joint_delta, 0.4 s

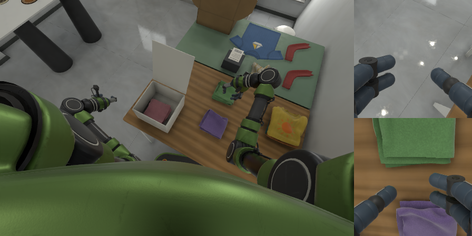R joints 14 12 102 51 -102 112, 544 -227 120, 5 16 -99, -32 -93 -17, 37, tips 0 -27 145, 12 26 147, -12 26 147. L joints 55 -10 124 50 -104 46, 409 457 135, 63 27 -73, 22 -96 -17, 40, tips 0 29 146, 12 -28 146, -12 -28 147. Torso joints 621. Base. Camera 88 9 821, 35 5 -93, 15 -99 0

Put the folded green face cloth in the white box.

R549567336505528394499t500500500i500500500m500500500 L500500500500500500499t500500500i500500500m500500500 B500500500
